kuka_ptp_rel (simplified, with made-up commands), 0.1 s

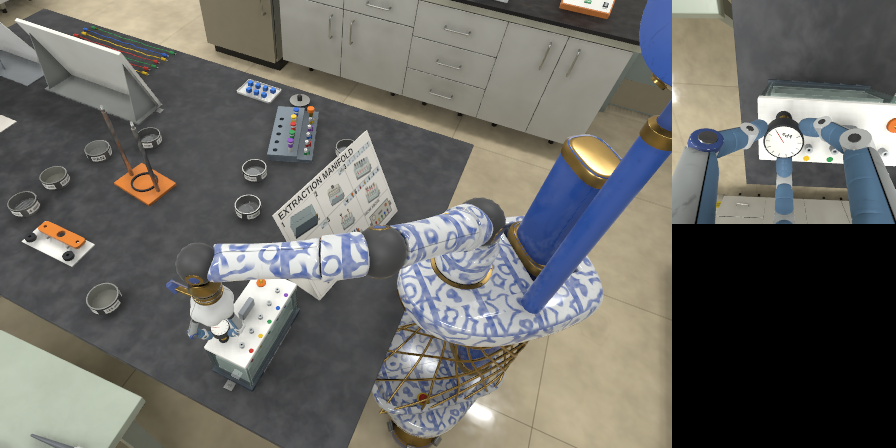R joints -27 64 -57 51 50 84 142, 675 61 1004, 1 0 -100, -91 -41 -1, 38, tips 0 -27 146, 24 12 147, -22 13 146. Torso joints 575. Base. Camera 569 543 1924, -18 -60 -78, -97 25 4

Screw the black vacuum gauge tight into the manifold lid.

PTP_REL {A1 0.13, A2 0.02, A3 0.03, A4 -0.29, A5 -0.03, A6 0.15, A7 0.10}
GRIP(43.4)
SET_thumb({thumb_x 0.0, thumb_y -1.8, thumb_z 0.2})
SET_index({index_x 1.1, index_y 0.9, index_z 0.1})
SET_middle({middle_x -1.0, middle_y 0.6, middle_z 0.1})
